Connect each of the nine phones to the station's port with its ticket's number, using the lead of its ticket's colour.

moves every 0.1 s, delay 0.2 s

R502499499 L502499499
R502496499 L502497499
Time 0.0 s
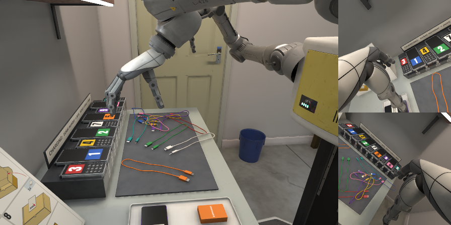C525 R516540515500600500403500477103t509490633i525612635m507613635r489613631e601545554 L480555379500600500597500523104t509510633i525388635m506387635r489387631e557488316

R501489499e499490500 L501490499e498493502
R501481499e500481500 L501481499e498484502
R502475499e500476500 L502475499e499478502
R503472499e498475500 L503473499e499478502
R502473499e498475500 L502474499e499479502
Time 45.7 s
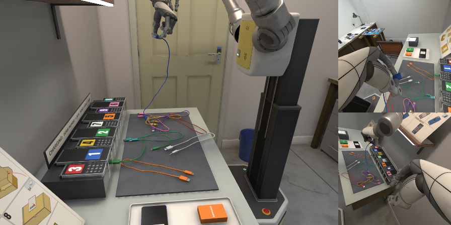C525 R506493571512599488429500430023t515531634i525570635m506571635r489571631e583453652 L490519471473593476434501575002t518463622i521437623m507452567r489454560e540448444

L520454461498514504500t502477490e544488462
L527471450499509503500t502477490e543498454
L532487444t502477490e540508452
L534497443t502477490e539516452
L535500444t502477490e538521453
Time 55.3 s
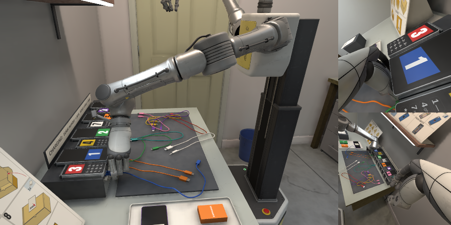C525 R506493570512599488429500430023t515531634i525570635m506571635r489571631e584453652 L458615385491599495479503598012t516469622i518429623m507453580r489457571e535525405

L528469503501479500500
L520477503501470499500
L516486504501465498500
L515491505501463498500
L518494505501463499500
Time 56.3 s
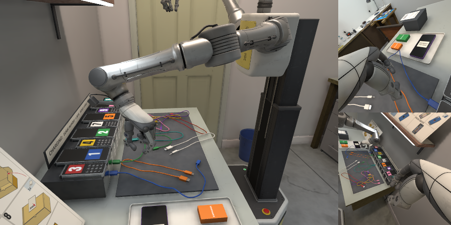C525 R506493570512599488429500430023t515531634i525570635m506571635r489571631e584453652 L479597388499600491408502539012t516469622i518429623m507453580r489457571e536521403

L521499504501463500500
L522499504502464500500
L523500504502464500500
L522500504502464500500
L522499505501464501500
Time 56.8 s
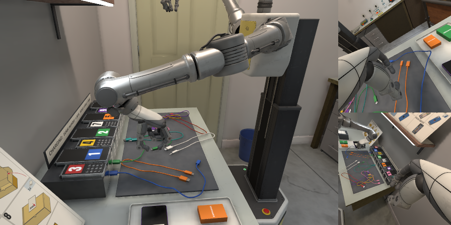C525 R506493570512599488429500430023t515531634i525570635m506571635r489571631e584453652 L490597390503600494403501474012t516469622i518429623m507453580r489457571e542526398

L522499505501463501500
L522499504501463501500
L522499504502463501500
L522499505502464502500
L522500505501463502500
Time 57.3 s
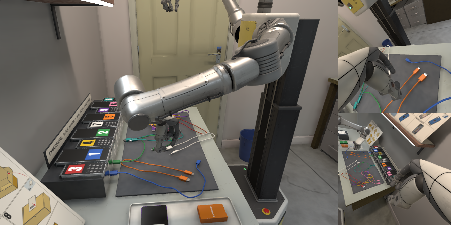C525 R506493570512599488429500430023t515531634i525570635m506571635r489571631e584453652 L501597393505600497440500420012t516469622i518429623m507453580r489457571e560528386

L521500504501463501500
L521501504501463502500
L520503504500464502500
L519504504500463502500
L517506504500463502500
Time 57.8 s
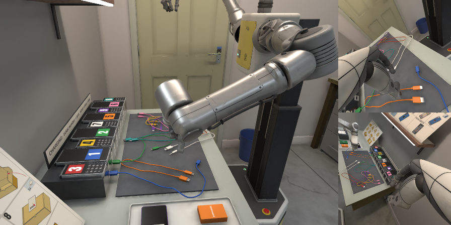C525 R506493570512599488429500430023t515531634i525570635m506571635r489571631e584453652 L511597395504600500502500400012t516469622i518429623m507453580r489457571e586519377

L517509504500464502500
L515512504500464502500
L513515503500464501500
L510512501499473501500
L506507500499485501500
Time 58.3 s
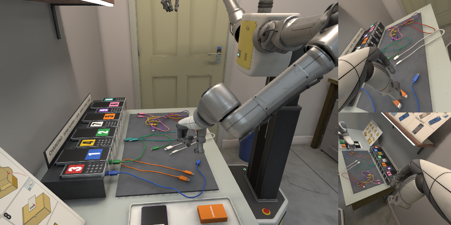C525 R506493570512599488429500430023t515531634i525570635m506571635r489571631e583453652 L520601397501600501563500422012t516469622i518429623m507453580r489457571e603502376

L504503500499492501500
L503502501500495500500
L502502501500495500500
L503502501499495500500
L503501501499495501500
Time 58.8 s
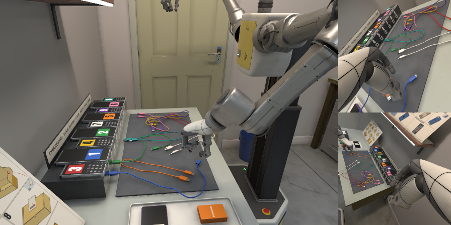C525 R506493570512599488429500430023t515531634i525570635m506571635r489571631e583453652 L522605397501600501583500444012t516469622i518429623m507453580r489457571e605497377

L503501502500495501500
L504502501500494500500
L503502501499494500500
L502502502499495500500e504503499
L503501502499495501500
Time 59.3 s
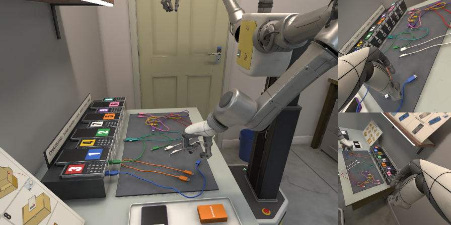C525 R506493570512599488429500430023t515531634i525570635m506571635r489571631e583453652 L523607397500600501588500453012t516469622i518429623m507453580r489457571e606496377

Re499500501 L505501500500496500500
hold
L502500502500499500500
hold
hold
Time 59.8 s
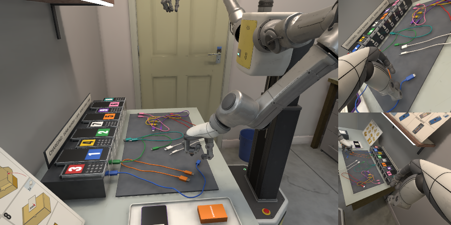C525 R507493570512599488429500430023t515531634i525570635m506571635r489571631e583453652 L524609397501600501591500459012t516470622i518429623m507453580r489457571e608498377

hold
L502498500
L502499501t500498500
L504505506501501502500i500501500
L506513511502502503500t501493498i501507498m500500498r500499498
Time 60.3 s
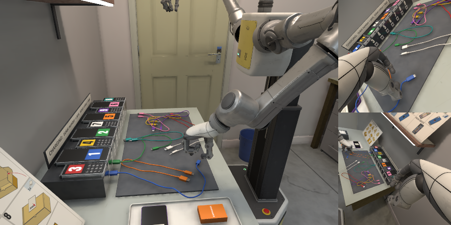C525 R506493570512599488429500430023t515531634i525570635m506571635r489571631e583453652 L524608397501600500592500460012t516469622i518429623m507453580r489457571e608498377

L507519511503501503500t500499500i500502500m500499500r500499500
L505521510503501502500t500495499i500504499m500500499r500500499
L503519506t499502501i499498501m500500501r500501501
L501513504
L501506502r500500501
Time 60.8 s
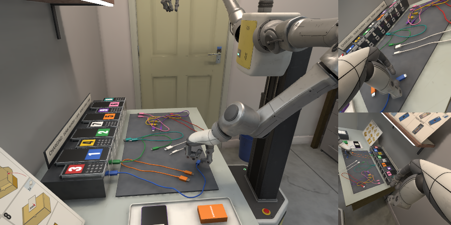C525 R506493570512599488429500430023t515531634i525570635m506571635r489571631e583453652 L526617402497600504591505458005t517464621i518433622m507453579r489456570e612509375

hold
Lt500501500
hold
hold
hold
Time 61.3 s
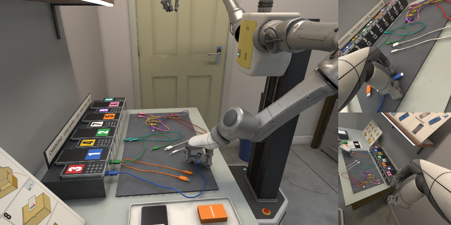C525 R506493570512599488429500430023t515531634i525570635m506571635r489571631e583453652 L526620402497600504590505458009t517467622i518431623m507453580r489457571e612513374

L501499501t500497500i500503500
L501500501t501495500i501504500
Li501504500
L502500501t501495500i501504500
Lt501495500i500504500
Li500504500
L501496501t500496499i500504498r500500499
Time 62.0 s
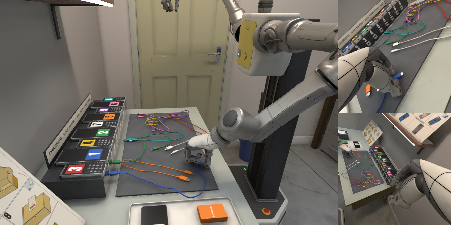C525 R506493570512599488429500430023t515531634i525570635m506571635r489571631e583453652 L526620402497600504591505458002t518463622i519435623m507453580r489457572e612513374

L501492501t501488495i502513493m500500497r500500497
L501486501t502479490i504520488
L502484501t502478489i504521487m500500496r500500497
L502488501t502477489i504521488m500500497r500500497
Lt502478490m500500497r500500497
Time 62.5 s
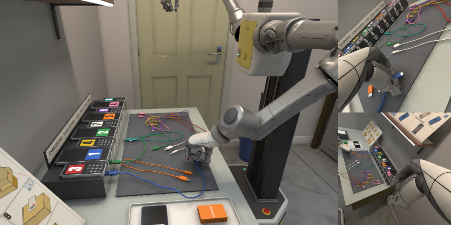C525 R506493570512599488429500430023t515531634i525570635m506571635r489571631e583453652 L525618402497600504591505458000t518460622i519438623m507453577r489457569e612510375

L501498501t502478490m500500497r500500497
Lt502478490m500500497r500499497
Lt502478490m500500497r500499497
Lt502478491m500500497r500499497
L502498501t502478491m500500497
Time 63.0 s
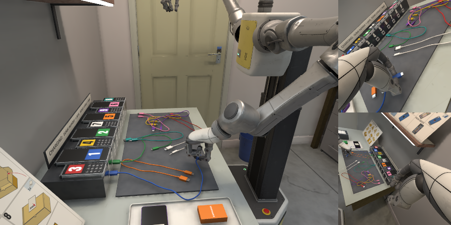C525 R506493570512599488429500430023t515531634i525570635m506571635r489571631e583453652 L526615402497600504591505458000t518460621i520438623m507453573r489456564e613508375

L503498501t502478490m500499498r500499498
Lt502478490m500499498
Lt502478490m500499499r500498499
Lt502478490m500499499
Lt502478490
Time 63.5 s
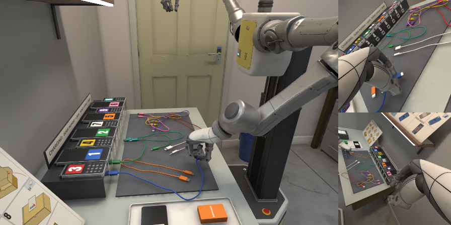C525 R506493570512599488429500430023t515531634i525570635m506571635r489571631e583453652 L526615402497600504591505458000t518459622i520438623m507452569r489455561e613508375

L499496501500504500500t502478490
L496492500500512501500t502478490
L494488499500517501500t502478490e480489502
L494485499500520500500t502478490e485496501
L494483499500525499500t502478490
L492481498501530499500t502478490
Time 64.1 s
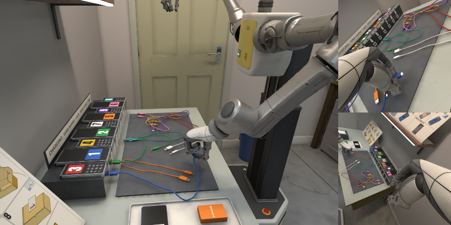C525 R506493570512599488429500430023t515531634i525570635m506571635r489571631e583453652 L524612402496600505583506445000t518459622i520438623m507451568r489453560e607504376

L491480498501533499500t502478490
L491480498500533498500t502478490
L490480498500533499500t502478490
L489480499500533499500t502478490
L489479499500533499500t502478490
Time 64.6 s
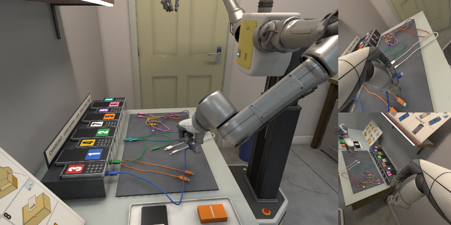C525 R506493570512599488429500430023t515531634i525570635m506571635r489571631e583453652 L519603401500600506543506410000t518459622i520438623m507451568r489453560e600510375

L488479499500533499500t502478490
L487481499499533499500t502478490
L487483500499533499500t502478490
L486485500499533499500t502478490
L484487500499534499500t502478490
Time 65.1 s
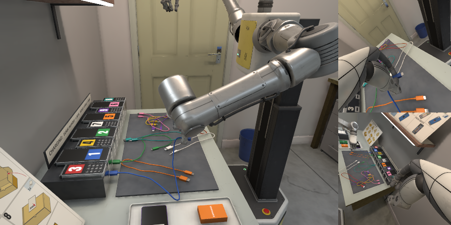C525 R506493570512599488429500430023t515531634i525570635m506571635r489571631e583453652 L513593400504600505484505401000t518459622i520438623m507451568r489453560e584520377

L483489499499534498500t502478490
L482491499499533499500t502478490e456503521
L481493500499533499500t503478490e457492522
Re498501498 L480495500499533499500t503478490e458485524
L480497499499533500500t503478490e460483524
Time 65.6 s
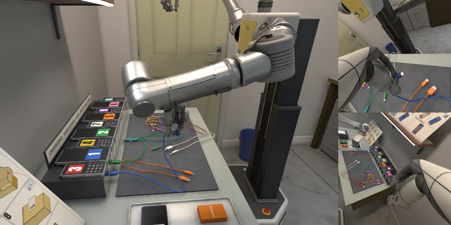C525 R506493570512599488429500430023t515531634i525570635m506571635r489571631e583452653 L504587398507600501431506428000t518459622i520438623m507451568r489453560e562525385

Re498495499 L479497498499533500500t503478490e463480526
L479500498499533500500t503478490e467482527
L478499498499533500500t503478490e470479527
L478499498499534501500t503478490e476483523
L479499498499534501500t503478490e480490519
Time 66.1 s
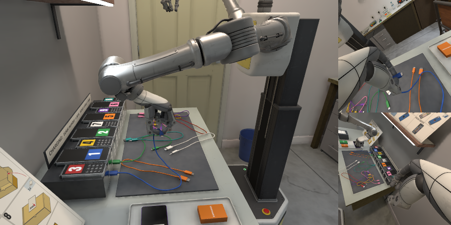C525 R506493570512599488429500430023t515531634i525570635m506571635r489571631e584453652 L493586396507600497402506480000t518459622i520438623m507451568r489453560e543515397

L480502499499534500500t503478490e486493516
L480503499499534501500t503478490
L482505499499534501500t503478490
L483508498499533501500t503478490
L484510499499533501500t503478490
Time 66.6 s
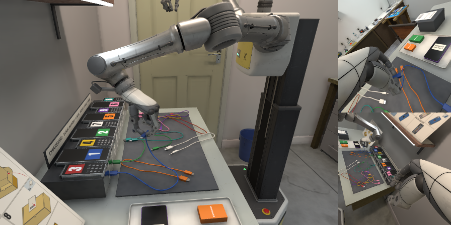C525 R506493570512599488429500430023t515531634i525570635m506571635r489571631e584453652 L481586394503600493408506540000t518459622i520438623m507451568r489453560e535508405

L486513499499533501500t503478490
L488516499500534501500t503478490
L489519499500533501500t503478490
L488522499500533501500t503478490
L486523499500529501500t503478490
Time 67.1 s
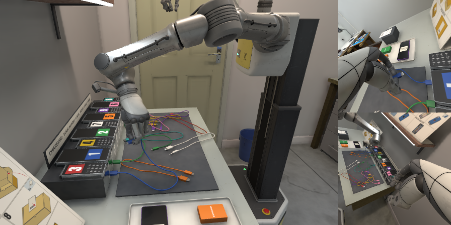C525 R506493570512599488429500430023t515531634i525570635m506571635r489571631e584453652 L472592393498600492447506585000t518459622i520438623m507451568r489453560e536505405

L483519500500517501500t503478490
L483513501500507501500t503478490
L490506502t503478490
Lt503478490
L502499501t503478490
